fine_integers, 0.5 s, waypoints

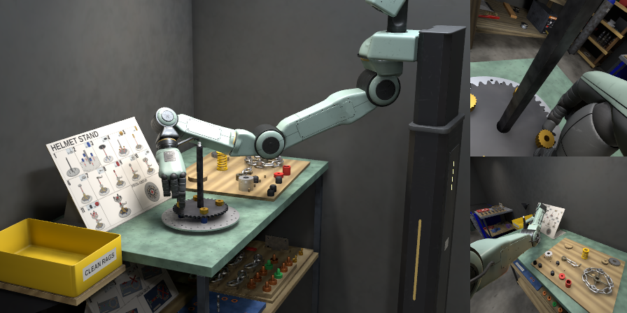R 503 542 67, -10 -2 -100, -60 80 4, 12, tips 18 34 148, 22 78 149, 8 53 80, -13 49 71. Camera -607 2163 763, 48 -84 -27, -87 -49 0
50319,54240,6661,9643,-28877,-149,1178,1830,3422,14819,2204,7758,14937,816,5261,7971,-1344,4882,7141

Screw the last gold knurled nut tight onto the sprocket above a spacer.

50247,54185,6677,12179,-27909,-33,0,2106,5059,14460,2262,6438,14581,822,5211,8564,-1341,4900,7584
